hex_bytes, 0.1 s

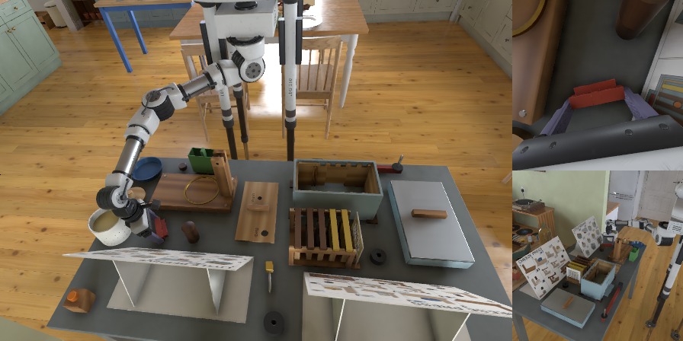R -415 831 504, 24 97 9, 38 0 -93, 87. Base. Camera 848, -6 74 67, 100 8 0

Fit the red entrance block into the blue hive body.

89880173D7F08018444D1800800800
